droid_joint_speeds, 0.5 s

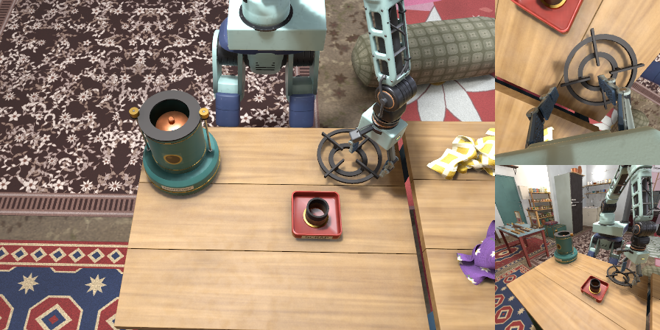R joints -37 44 3 111 -4 26 88, 381 289 81, 0 0 -100, -70 -71 1, 94. Torso joints 389. Base. Camera 1042 11 1134, -51 -4 -86, -4 100 -3

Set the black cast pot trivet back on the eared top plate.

[-0.02, 0.06, -0.01, -0.05, -0.01, 0.00, 0.01, 0.30, 0.000, 0.000, 0.000, 0.000]
